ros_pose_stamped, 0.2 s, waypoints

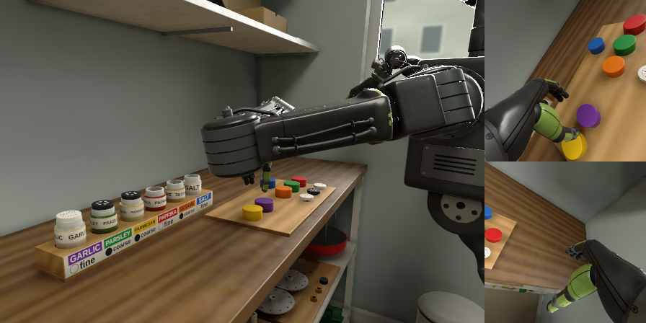R 453 -369 255, 0 -1 -100, 100 0 0, 96, tips 15 -12 123, 21 106 124, 4 106 125, -13 107 122, -28 104 102. L 471 152 86, 1 0 -100, -97 26 0, 62, tips 15 -8 125, 24 -85 125, 7 -85 125, -10 -40 66, -22 -39 60. Base. Camera -132 811 333, 69 -69 -21, -70 -71 2
right_pose: {position: {x: 0.4526, y: -0.3686, z: 0.2551}, orientation: {x: 0.707, y: 0.707, z: -0.004, w: 0.001}}
right_gripper: {position: 0.0960}
right_thumb: {thumb_x: 0.0150, thumb_y: -0.0120, thumb_z: 0.1231}
right_index: {index_x: 0.0211, index_y: 0.1056, index_z: 0.1242}
right_middle: {middle_x: 0.0040, middle_y: 0.1063, middle_z: 0.1253}
right_ring: {ring_x: -0.0125, ring_y: 0.1067, ring_z: 0.1216}
right_little: {little_x: -0.0281, little_y: 0.1044, little_z: 0.1022}
left_pose: {position: {x: 0.4711, y: 0.1517, z: 0.0861}, orientation: {x: -0.608, y: 0.794, z: 0.000, w: 0.003}}
left_gripper: {position: 0.0617}
left_thumb: {thumb_x: 0.0151, thumb_y: -0.0083, thumb_z: 0.1245}
left_index: {index_x: 0.0239, index_y: -0.0850, index_z: 0.1255}
left_middle: {middle_x: 0.0068, middle_y: -0.0849, middle_z: 0.1249}
left_ring: {ring_x: -0.0099, ring_y: -0.0400, ring_z: 0.0659}
left_little: {little_x: -0.0216, little_y: -0.0391, little_z: 0.0599}
base: {forward: 0.0000, left: 0.0000, turn_left: 0.000}

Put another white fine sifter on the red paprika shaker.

right_pose: {position: {x: 0.4528, y: -0.3688, z: 0.2552}, orientation: {x: 0.707, y: 0.707, z: -0.004, w: 0.001}}
left_pose: {position: {x: 0.4581, y: 0.1025, z: 0.0778}, orientation: {x: -0.596, y: 0.803, z: 0.000, w: 0.003}}
left_gripper: {position: 0.0616}
left_thumb: {thumb_x: 0.0152, thumb_y: -0.0082, thumb_z: 0.1245}
left_index: {index_x: 0.0237, index_y: -0.0854, index_z: 0.1254}
left_middle: {middle_x: 0.0068, middle_y: -0.0850, middle_z: 0.1249}
left_ring: {ring_x: -0.0099, ring_y: -0.0400, ring_z: 0.0660}
left_little: {little_x: -0.0214, little_y: -0.0391, little_z: 0.0600}
